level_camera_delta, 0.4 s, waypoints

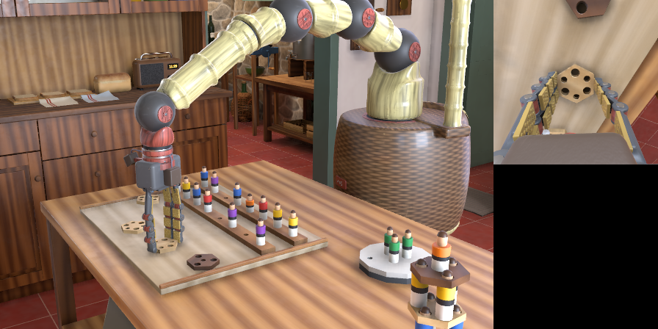R -190 501 1178, 0 100 0, -54 0 -84, 57. Base. Camera 537, 0 28 96, 100 2 0

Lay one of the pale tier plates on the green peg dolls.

R504477500500500500490 B500500500
